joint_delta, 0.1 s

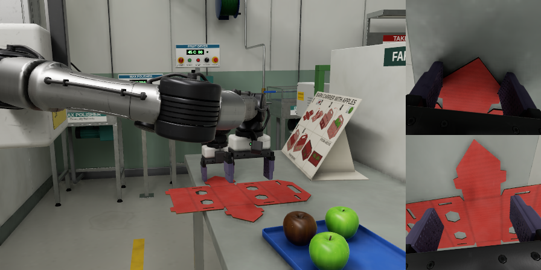R joints 81 37 -89 93 82 -86 -33, 557 -180 946, 0 0 -100, -100 1 0, 94. L joints 61 24 -73 86 63 -93 -34, 550 96 862, 0 0 -100, 100 -3 0, 78. Torso joints 342. Base. Camera 247 -994 1209, 22 96 -18, 97 -23 -2

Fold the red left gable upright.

R500500500500500500500500 L501506502503502499497496 B500500500
